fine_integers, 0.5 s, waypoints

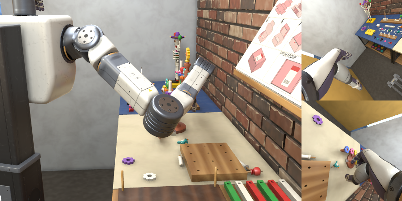R 356 -490 197, 45 -18 -88, 27 96 -5, 26, tips 15 18 124, 15 75 125, 7 44 74, -10 41 65, -22 40 58. L 549 299 588, 0 0 -100, -100 0 0, 96, tips 15 12 123, 21 -106 124, 4 -106 125, -13 -107 122, -28 -104 102. Base. Camera -920 -696 601, 93 26 -28, 27 -96 -1
35592,-49046,19672,3488,26236,-1617,2632,1515,1816,12429,1483,7544,12547,663,4353,7376,-975,4068,6515,-2159,3964,5822,54852,29909,58759,22228,-22192,51,9600,1506,1202,12308,2108,-10565,12424,400,-10618,12530,-1252,-10691,12154,-2812,-10436,10222,0,0,0

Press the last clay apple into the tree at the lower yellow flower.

30300,-59862,13672,11110,26240,193,2697,1448,1743,12456,1478,7530,12548,663,4315,7304,-973,3977,6605,-2120,3866,5963,54855,29910,58759,22231,-22196,37,9600,1506,1202,12308,2108,-10565,12424,400,-10618,12530,-1252,-10691,12154,-2812,-10436,10222,1,-2,3
